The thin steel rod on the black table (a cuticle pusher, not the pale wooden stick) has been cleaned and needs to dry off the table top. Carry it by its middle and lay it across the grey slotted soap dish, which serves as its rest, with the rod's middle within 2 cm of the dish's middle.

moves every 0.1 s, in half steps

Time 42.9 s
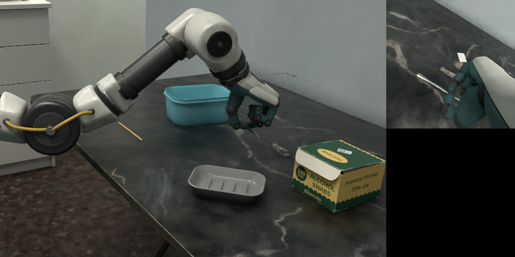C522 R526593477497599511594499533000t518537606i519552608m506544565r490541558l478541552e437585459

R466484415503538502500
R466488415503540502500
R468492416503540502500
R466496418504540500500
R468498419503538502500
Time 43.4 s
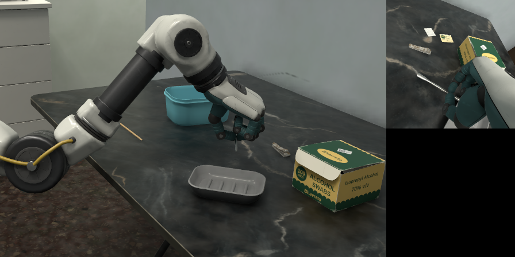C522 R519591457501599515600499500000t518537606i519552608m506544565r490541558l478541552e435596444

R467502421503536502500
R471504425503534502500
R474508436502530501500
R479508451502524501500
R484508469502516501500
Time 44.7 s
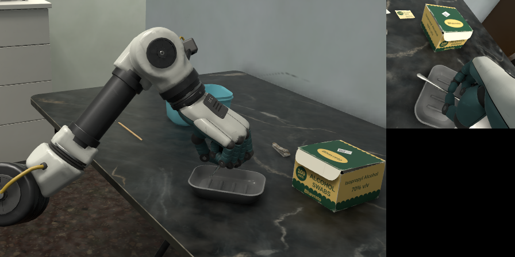C522 R513595440505599517596500471000t518537606i519552608m506544565r490541558l478541552e429602425

hold
hold
hold
R500502500501496498500
R503510499501494498500
R505520496500492500500
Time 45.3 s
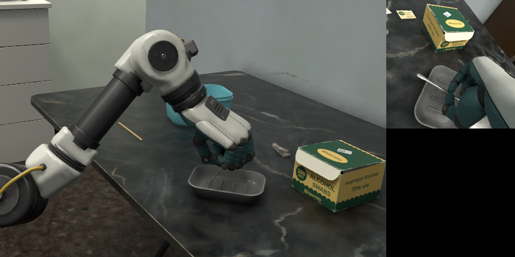C522 R514596440505598517596500473000t518537606i519552608m506544565r490541558l478541552e429602424

R505522496500490500500
R504518498
R501512498499494497500
R498508499t499503499i501496498r500501499
R498502499
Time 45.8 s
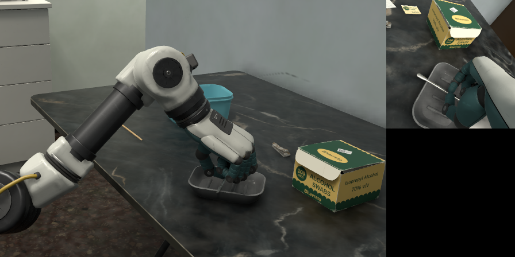C522 R515601439504598517598499479000t518537606i519552608m506544565r490542558l478541552e427604421

R498498499
hold
hold
Rt500502499i500498499
R497494501t501500500i500499500
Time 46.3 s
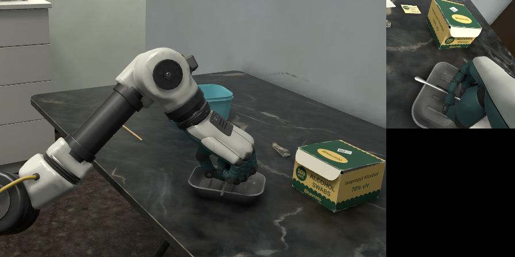C522 R515601439504598517598499479000t517537606i519552608m506544565r490542557l478541552e427604421

R497492501t500498500i500502500
R497488501t500495500i500505500
R497478501t500491500i499513499m500500502r500499502l500500502
R497464501t498481502i497522500m500499505l500499504
R497444501t497482504i496523503m500499507r500498506
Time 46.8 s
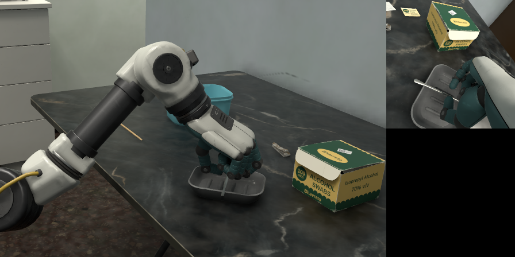C522 R515599439504598517598499479007t517530606i519560608m506544566r490542558l478541553e428602422

R496428500t498487503i497516503m500500506l500500503
R496418500t499494501m500500504r500500504l501498503
R497416501r500501503l501499503
R497424501m500500502r500500502l501499503
R496438502t500499500r500500502
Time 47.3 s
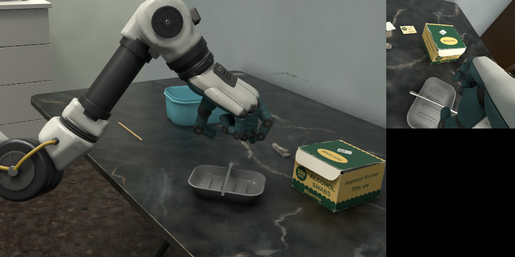C522 R515580439504598517598499479033t515514609i515580611m506543573r490541565l479539559e435592431

R497458501
R497474501
R497486501500500500500
hold
hold
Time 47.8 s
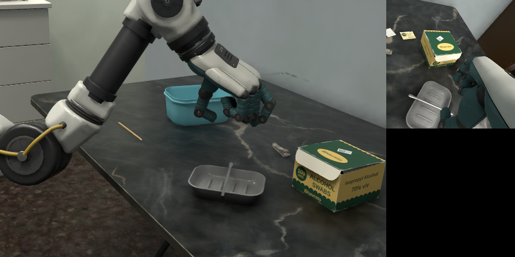C522 R515575439504598517598500479033t515513610i515580611m506544574r490541566l479539560e437587434

hold
hold
hold
hold
hold
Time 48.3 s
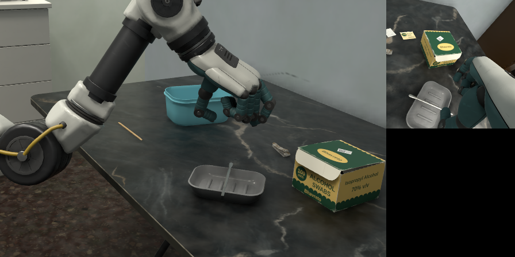C522 R515575439504598517598500479033t515513610i515580611m506544574r490541566l479539560e437587434

hold
hold
hold
hold
hold
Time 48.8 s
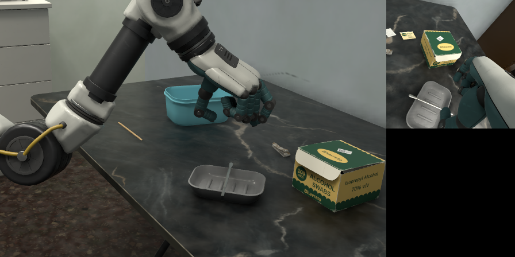C522 R515575439504598517598500479033t515513610i515580611m506544574r490541566l479539560e437587434

done
